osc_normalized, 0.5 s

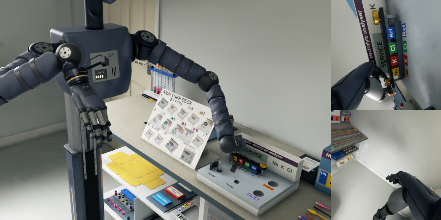R 486 -257 459, 0 0 -100, 100 0 0, 96, tips 15 -12 123, 21 106 124, 4 106 125, -13 107 122, -28 104 102. L 401 492 107, -77 34 -54, -40 -92 -1, 9, tips 15 -31 124, 15 -66 125, 6 -43 67, -9 -40 59, -21 -39 53. Base. Camera 1268 -689 894, -69 61 -39, 65 76 3

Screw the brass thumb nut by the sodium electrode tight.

[0.000, 0.000, 0.000, 0.000, 0.000, 0.000, -1.00, 0.000, 0.000, 0.000, 0.000, 0.000, 0.000, 0.000, 0.000, 0.000, 0.000, 0.000, 0.000, 0.000, 0.000, 0.000, -0.008, -0.005, 0.001, 0.002, 0.000, -0.323, 1.00, 0.000, 0.000, 0.000, 0.000, 0.000, 0.000, 0.001, -0.003, -0.015, -0.003, -0.005, -0.006, -0.003, -0.009, -0.013, 0.000, 0.000, 0.000]
